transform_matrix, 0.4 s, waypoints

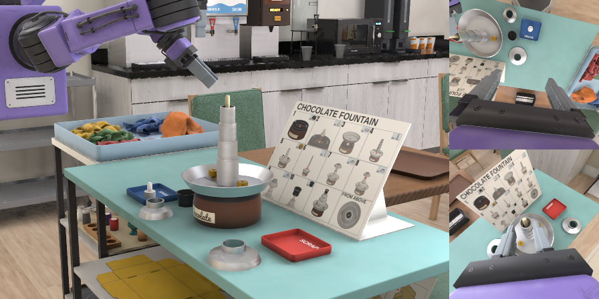R 464 -234 357, 57 -42 -70, -60 -80 0, 36. L 534 -11 462, 0 0 -100, 0 100 0, 94. Base. Camera -310 -1543 537, 51 83 -23, 85 -53 0
right matrix: 0.565 -0.596 0.571 0.464 -0.422 -0.803 -0.421 -0.234 0.710 -0.003 -0.705 0.357; gripper: 0.036
left matrix: -1.000 0.000 0.000 0.534 0.000 1.000 -0.001 -0.011 0.000 -0.001 -1.000 0.462; gripper: 0.094
base: 0.000 0.000 0.000

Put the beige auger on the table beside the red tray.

right matrix: 0.564 -0.598 0.570 0.465 -0.421 -0.802 -0.424 -0.236 0.710 -0.001 -0.704 0.355
